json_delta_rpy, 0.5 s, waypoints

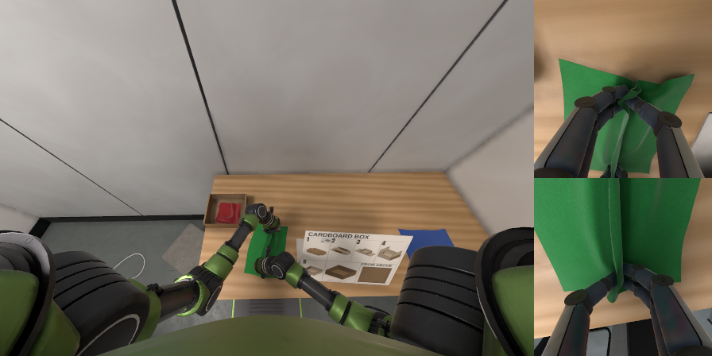R 218 8 18, 0 0 -100, -15 -99 0, 0, tips 0 -10 146, 12 3 147, -12 4 147. L 408 -22 18, 0 1 -100, -15 -99 -1, 0, tips 0 10 146, 12 -1 147, -12 -2 147. Base. Camera 102 -1 971, 56 0 -83, -1 -100 0

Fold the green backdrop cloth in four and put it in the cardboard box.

{"right": {"position": {"x": -0.1, "y": -1.6, "z": 26.2}, "rotation": {"roll": -0.2, "pitch": 0.2, "yaw": -0.2}, "thumb": {"thumb_x": 0.0, "thumb_y": 25.7, "thumb_z": -13.8}, "index": {"index_x": 0.0, "index_y": -19.2, "index_z": -10.5}, "middle": {"middle_x": 0.0, "middle_y": -19.8, "middle_z": -10.0}}, "left": {"position": {"x": -0.3, "y": 0.9, "z": 26.8}, "rotation": {"roll": -0.2, "pitch": -0.1, "yaw": -0.3}, "thumb": {"thumb_x": 0.0, "thumb_y": -24.4, "thumb_z": -13.4}, "index": {"index_x": 0.0, "index_y": 18.5, "index_z": -9.5}, "middle": {"middle_x": 0.0, "middle_y": 19.3, "middle_z": -10.4}}, "base": {"forward": -0.1, "left": 0.0, "turn_left": 0.0}}
